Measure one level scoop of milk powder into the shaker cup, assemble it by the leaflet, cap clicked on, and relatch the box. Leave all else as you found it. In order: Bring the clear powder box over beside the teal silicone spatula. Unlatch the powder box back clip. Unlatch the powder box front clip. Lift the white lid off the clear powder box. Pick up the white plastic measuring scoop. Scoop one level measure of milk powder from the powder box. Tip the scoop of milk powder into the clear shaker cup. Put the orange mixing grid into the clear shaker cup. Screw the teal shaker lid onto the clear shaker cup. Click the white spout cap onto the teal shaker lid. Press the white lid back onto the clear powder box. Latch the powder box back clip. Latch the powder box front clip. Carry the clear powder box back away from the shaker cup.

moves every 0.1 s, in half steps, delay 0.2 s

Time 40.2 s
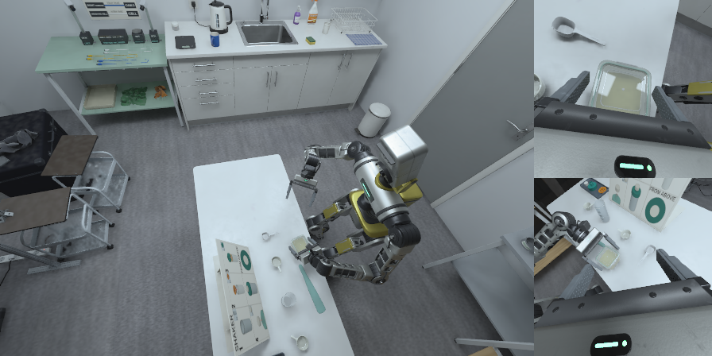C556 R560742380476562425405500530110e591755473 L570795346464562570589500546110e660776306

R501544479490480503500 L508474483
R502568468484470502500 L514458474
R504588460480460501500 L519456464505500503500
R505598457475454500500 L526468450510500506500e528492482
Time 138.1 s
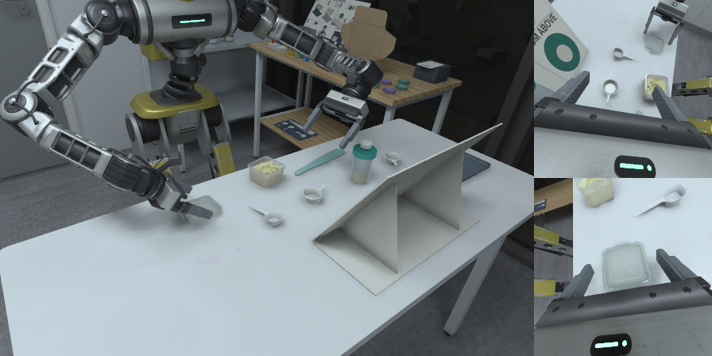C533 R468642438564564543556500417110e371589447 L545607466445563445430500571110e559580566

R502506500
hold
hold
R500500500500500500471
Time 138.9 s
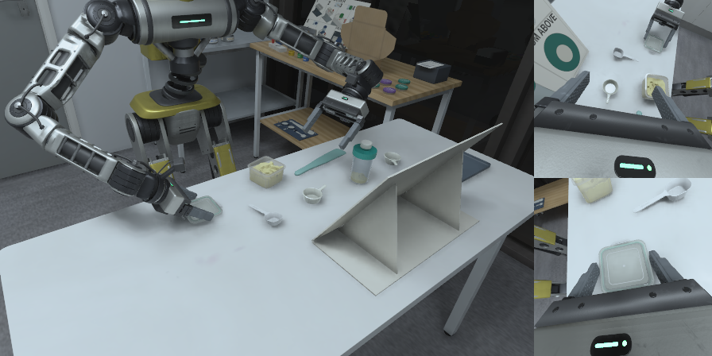C533 R469645439564564543556500417087e373591448 L545606466445563445430500571110e559580566

R500500500500500500493
R500500500500500500504
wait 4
R500490500 L493504513
R502478502 L483510531500498500500
R511460509500496500500 L471520553
R524448520500492500500 L459532570500496498500
R546446541500484500500 L452546580502494498500
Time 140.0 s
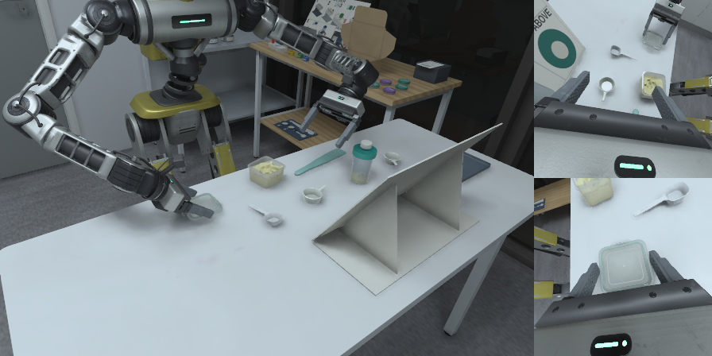C533 R470641439563564543556500417087e372590447 L542608470445563444429500570110e559580570

R567450557500478500500 L452554584502496500460
R578460566500476500500 L456560578502496500460
R576474566500476500500 L461558567502496500460
R562488550500480500500 L469546549500498500460
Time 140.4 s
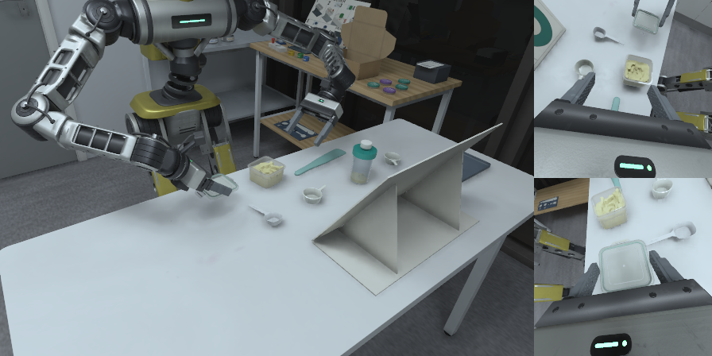C533 R481630449557564551566500425087e379589444 L532618488448564443426500568077e557576588

R541496532500488500500 L481532532500500500460
R519500516 L493516515500500500469
R506500505
L500500500
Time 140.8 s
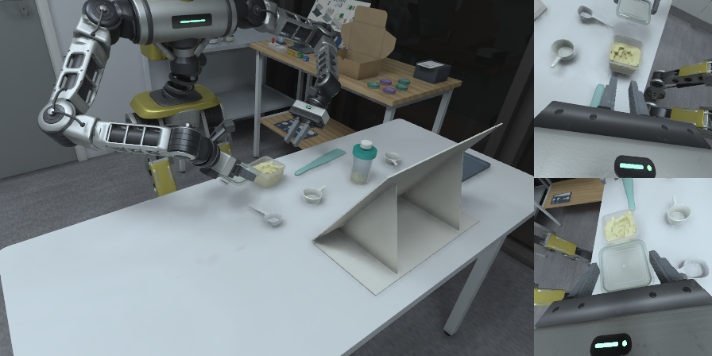C533 R493628458550564557575500434087e394591442 L527627497449564443425500566007e555571598

hold
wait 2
R507500511
R518502522
R534502539500498500500
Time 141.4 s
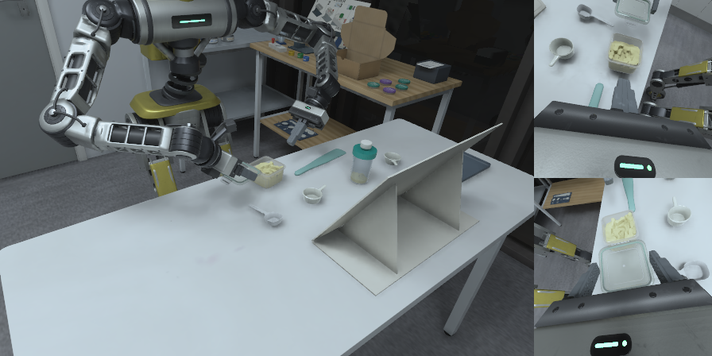C533 R493628459551564557575500433087e394592442 L527627497449564442425500566000e555571598

R545502551
R553502559
R552504561
R547508555
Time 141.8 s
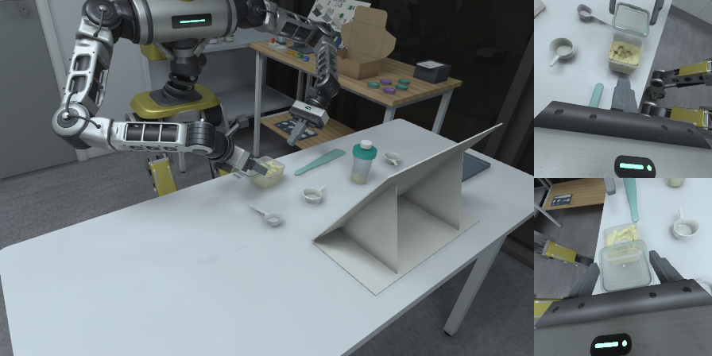C533 R499628466550564558575500434087e400593443 L527627497449564442425500566000e555571598

R536512544
R522518526
R511524513
R504524504
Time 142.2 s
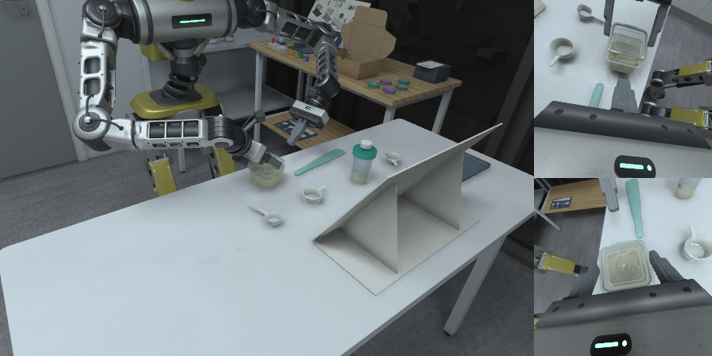C533 R510630479550564558575500434087e410596446 L527627497449564442425500566000e555571598

R500522502
R500518500
R498522498
hold
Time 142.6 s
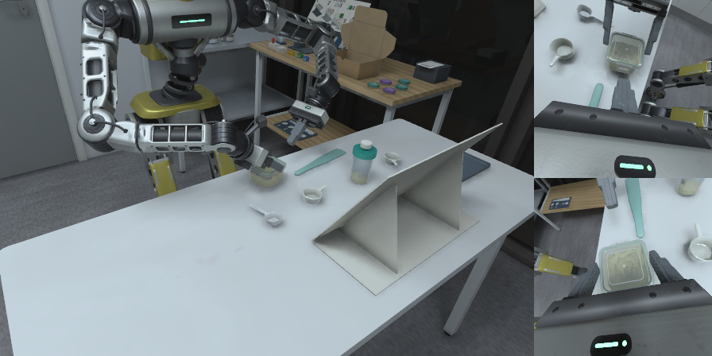C533 R511634480551564558575500434087e411598448 L527627497449564442425500566000e555571598

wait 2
R498518500
R498512500
R498508500
R498502500498500502523
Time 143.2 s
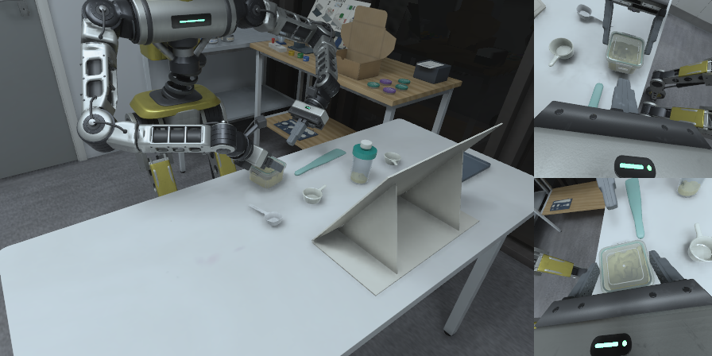C533 R511634480551563559575500434087e411598448 L527627497449564442425500566000e555571598

R498502500498500502500
hold
R500498498
R500496498 L498502498
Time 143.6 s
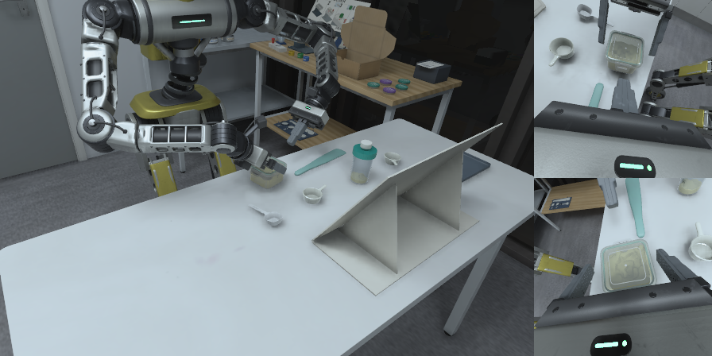C533 R511634480551564558575500434110e411598448 L527627497449564442425500566000e555571598

R496488496 L495508493
R491478489 L489514489
R480470476 L485518487
R467470463 L483522484500498500500
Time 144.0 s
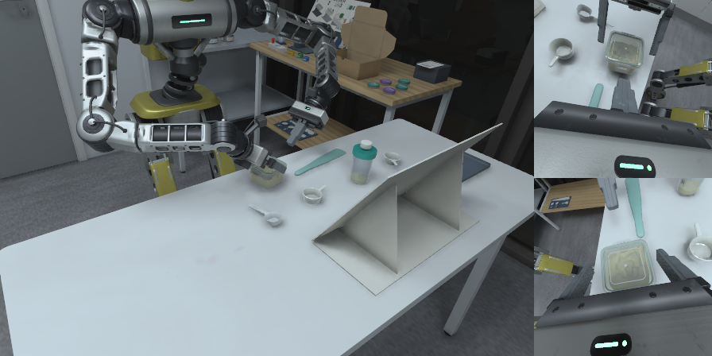C533 R511634479550564558575500434110e410597447 L526627497449564442425500566000e555572597

R455486447 L485522485
R448504439 L487520487
R453516447 L489520489
R467522463 L489520489
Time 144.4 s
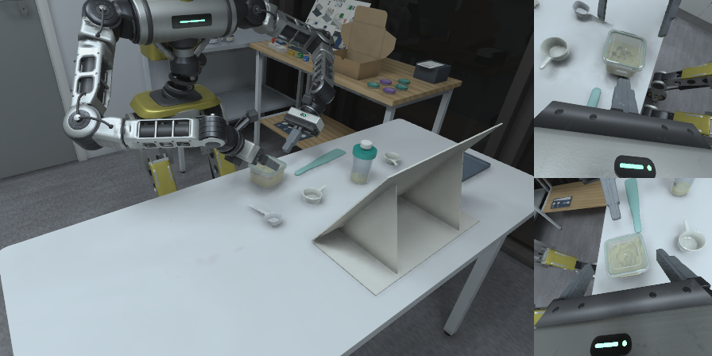C533 R504628471551564558575500434110e404594444 L523632493449564442425500566000e554577595

R486522483 L489520487
R500520498500500500460 L487518487
R509520511500500500460 L487516487
R511522515500498500460 L491512487
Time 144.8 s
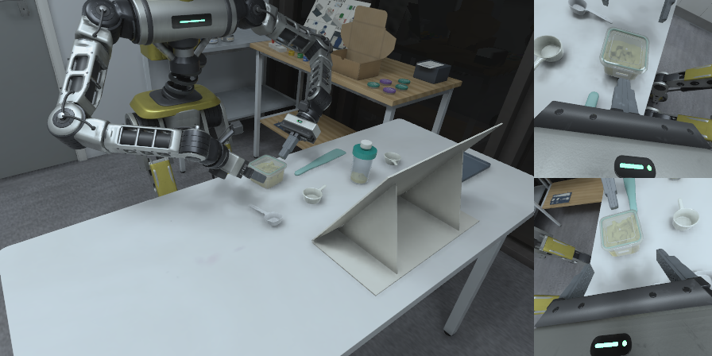C533 R496632463551564558575500434110e398594443 L521636491449564442425500566000e553582592

R513522513500500500460 L493506489
R513520513500500500460 L493504493
R513516515500500500460 L494502495
R511512513
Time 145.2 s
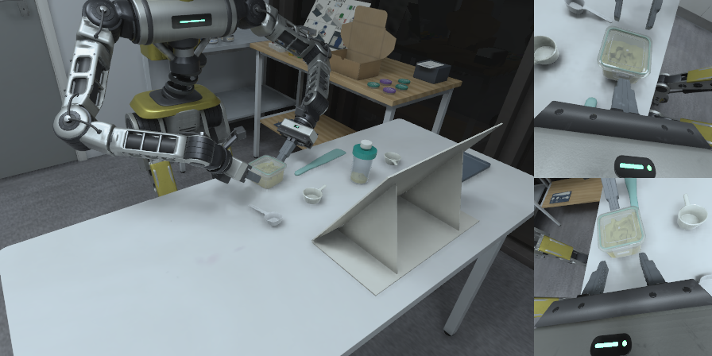C533 R499636465550564558576500434041e400596445 L518639488449564442425500566000e552585589

R509508511
R507504509
R507502509
R505500507500500500500 L496500498500500500500
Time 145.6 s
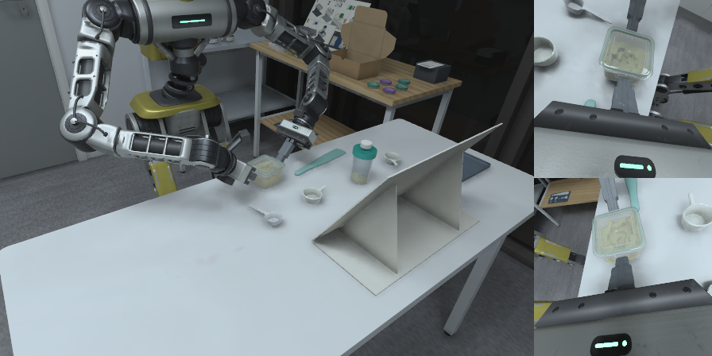C533 R501639468550564558576500434000e402597446 L518639488450564442425500566000e552585589

hold
R503498506
hold
hold
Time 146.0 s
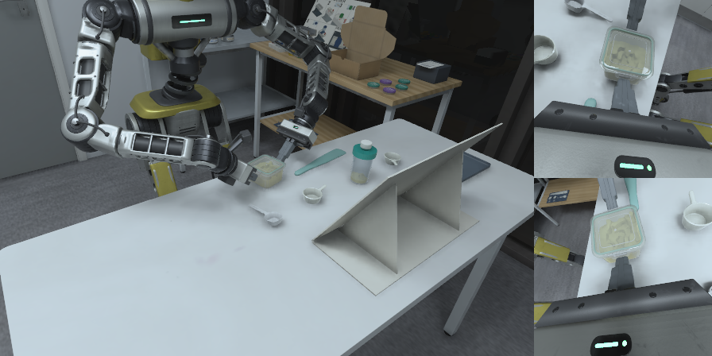C533 R501639468550565557575500434000e402597446 L518639488450565442425500566000e552585589

R498494500 L500494502
R489486489 L505490507
R475472469500506500500 L513484515
R464458452500514500500 L514474517
R456440436500528500500 L504462504502500498500
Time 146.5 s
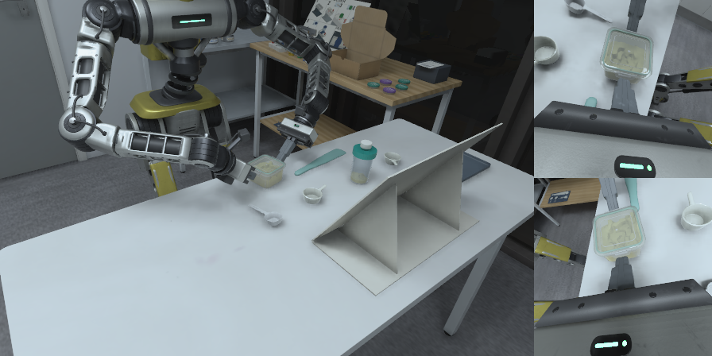C533 R500637467551564558575500434000e401597446 L519638489450564442425500566000e553584590

R451426423500540500500 L487454485504500496500
R446420412500550500500 L471452465504500496500
R444420408500556500540 L462458454504500496540
R439426402500558500540 L466470461502500498540
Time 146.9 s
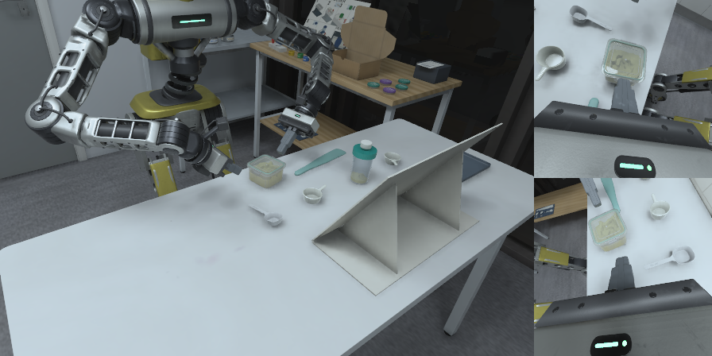C533 R490624452563565544557500418000e387590442 L518630488451566444425500566000e554580591

R435434399500558498540 L474482473502500498540
R433446399500556498540 L487492487502500498540
R437458404502552500540 L496498496500500500540
R451470423502540500540 L500500498500500500531
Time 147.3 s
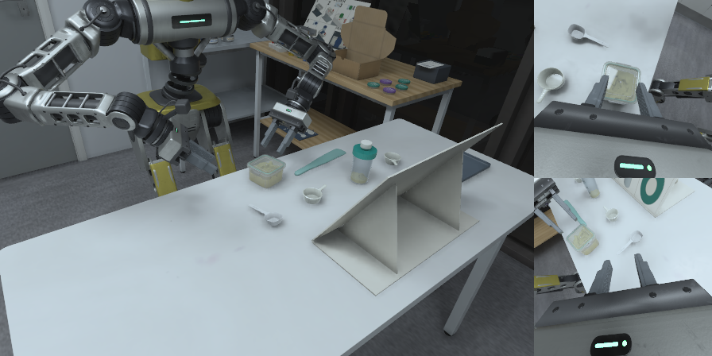C533 R476608431576564513518499402055e367578443 L512624481452568445425500566064e555584582

R467482449500526500500 L502500500500500500500
R482492474
L500500500
hold
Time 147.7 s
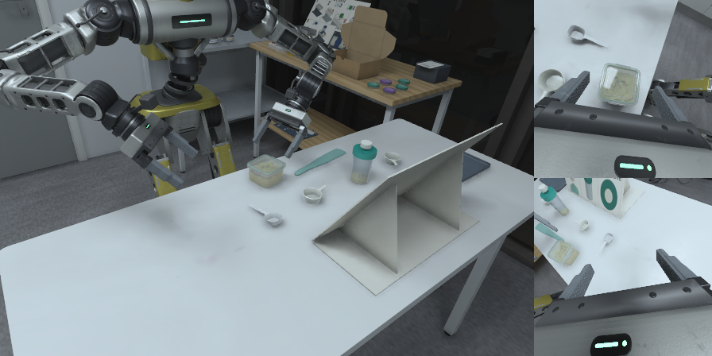C533 R467603416576564494492500400110e358570445 L512624481452568445425500566110e555585581

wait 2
R500500502500502500500
L498506498
R500502500 L496516496
L493532489
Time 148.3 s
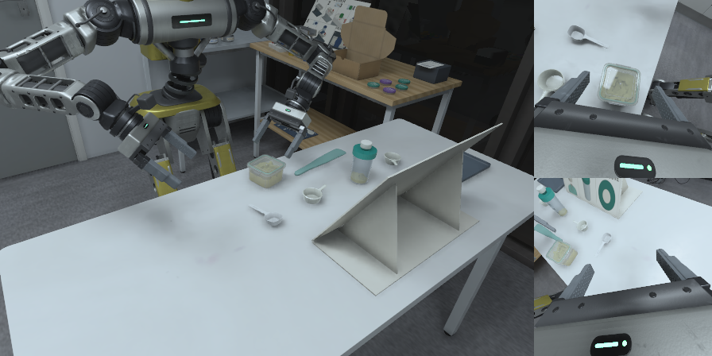C533 R466603416576564494491500400110e357569446 L512624481452568445425500566110e555585581

L487546485
L486552483
L487548485500498500500
L489538489
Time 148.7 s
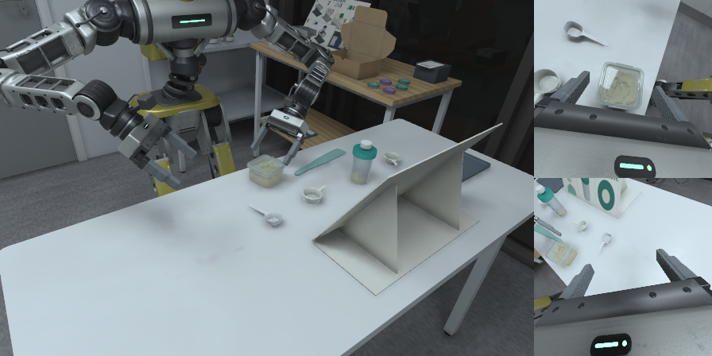C533 R466603416576564493491500400110e357569446 L511628479452568445425500566110e553589579

L495522493
L498510496
hold
hold
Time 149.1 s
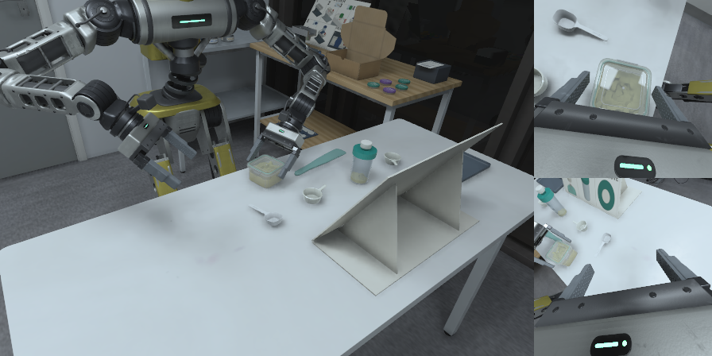C533 R466603416576564493491500400110e357569446 L508638476452568445424500565110e550593576

L500500500500500500470
hold
hold
hold
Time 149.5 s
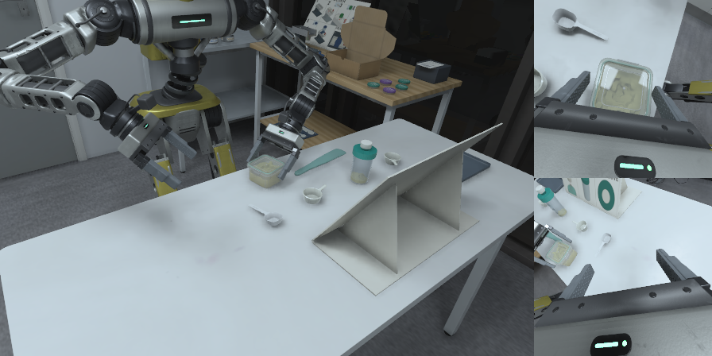C533 R466603416576564493491500400110e357569446 L508638476452568445424500565095e550593576

hold
L500500502500500500492
hold
L500500500
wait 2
Le488514503
Le471534507
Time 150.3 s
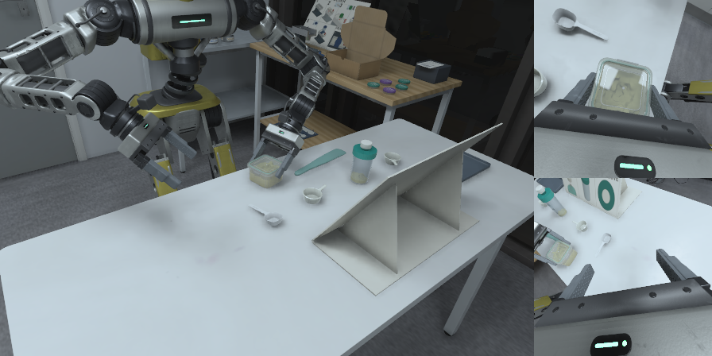C533 R466603416576564493491500400110e357569446 L508638476452568445424500565087e550593576

L498500500e459544510
Le455546508
Le451546505
Le446546501
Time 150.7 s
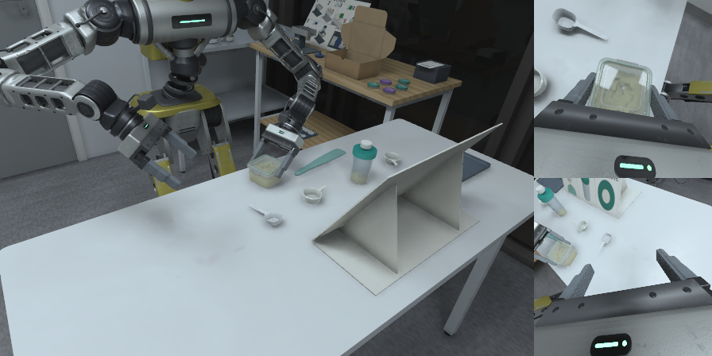C533 R466603416576564493491500400110e357570446 L508638476452568445424500565087e545599577

Le442544498
Le440542494
R500500500 L500500500e452530493
Le476514496
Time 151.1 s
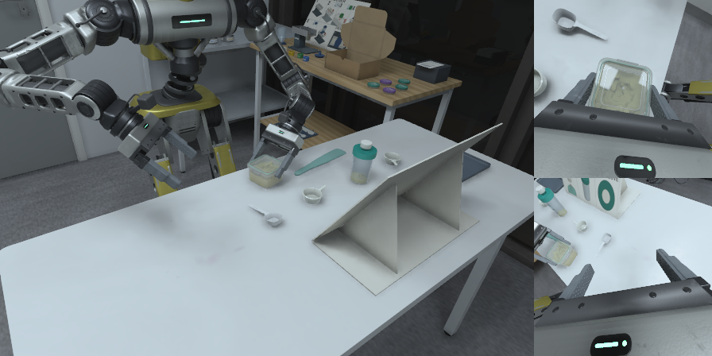C533 R466603416576564493491500400110e357569446 L508638476452568445424500565087e534609578

hold
hold
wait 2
L500490500
L504480502500498500500
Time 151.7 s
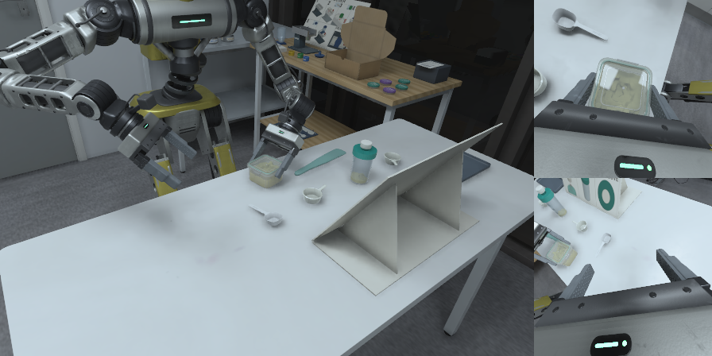C533 R466603416576564493491500400110e357569446 L508638476452568445424500565087e528613577

L521470512500492500500
L540470524500482500500
L562478540500472500500
L581488552500464500500e495478576
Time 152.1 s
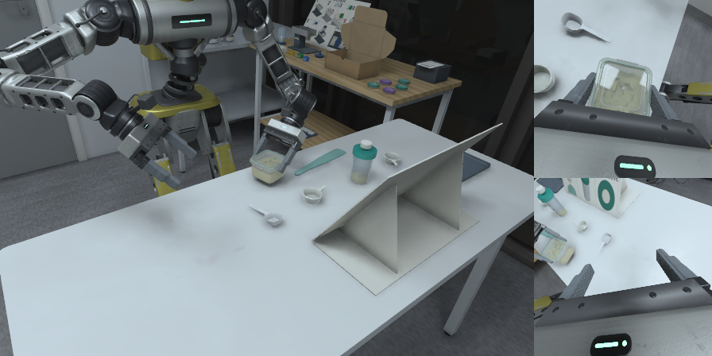C533 R466603416576564493491500400110e357569446 L510635477454568444423500563087e529612578

L593494559500458500500e486476581
L597496561500456500500e482474579
L599496562500456500500e479474570
L598498564500456500500e474478562
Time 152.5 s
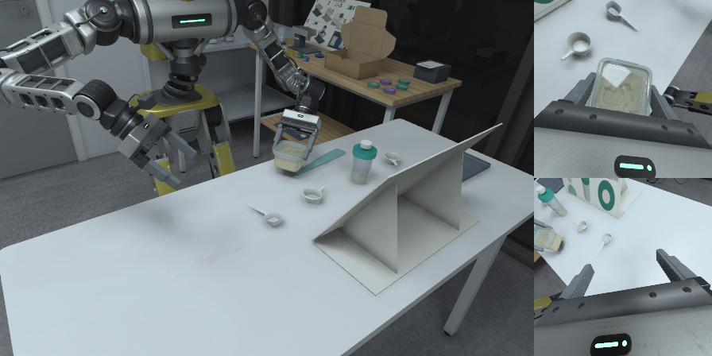C533 R467603416576564493491500400110e357569446 L528631489472568433407500538087e528607593

L598500564500456500500e469482551
L598500564500456500500e468488541
L598500566500456500500
L600500568500456500500
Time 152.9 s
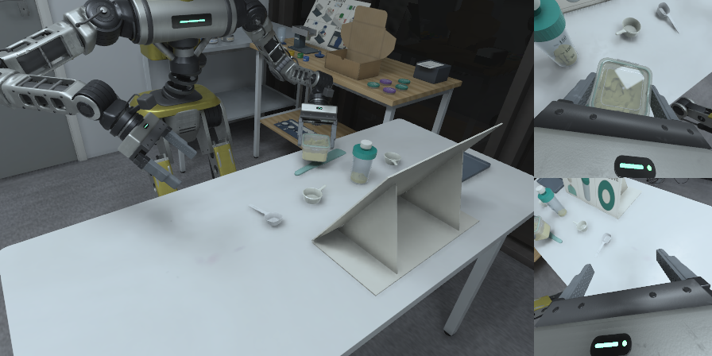C533 R466603416576564493491500400110e357569446 L547631501492568427401500511087e523602607

L600500568500454498500
L598502568500454498500
L598502568500456500500
L598500568500456500500
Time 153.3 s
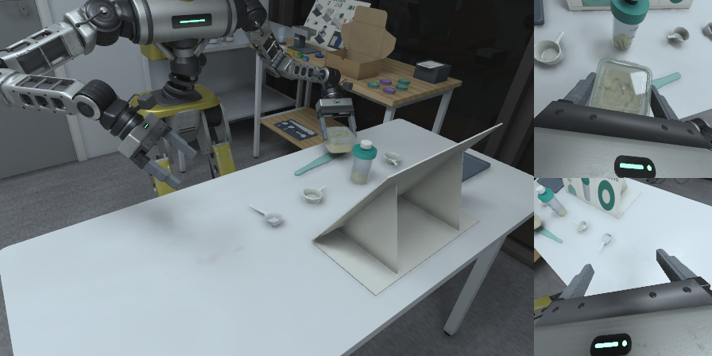C533 R467603416576564493491500400110e357569446 L571631517519568429404500474087e517601612

L598500570502456500500
L598500572500456500500
L598500572500456500500
L596500571500454500500
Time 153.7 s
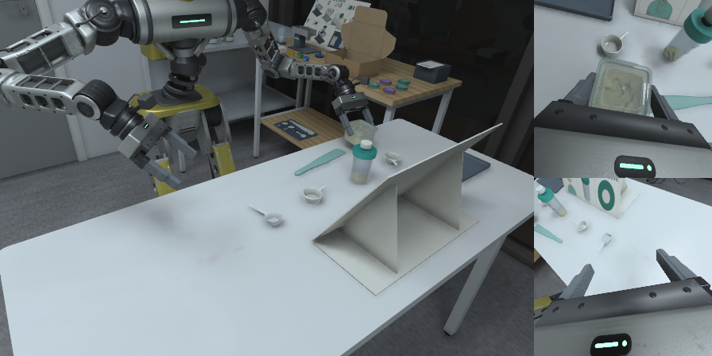C533 R466603416576564493491500400110e357569446 L592631532540568439417500444087e515602612

L594500569502456500500
L594500571502456498500
L592500571500456498500
L588502567500458500500
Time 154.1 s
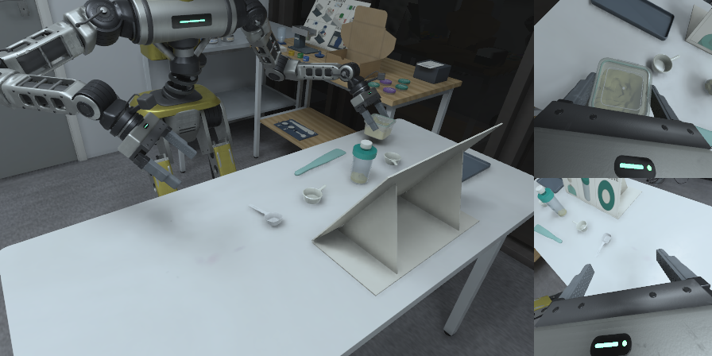C533 R466603416576564493491500400110e357569446 L613631547558569456439500421087e519603609

L569512553500468500500
L549522539502478500500
L526530521502486498500
L512528505
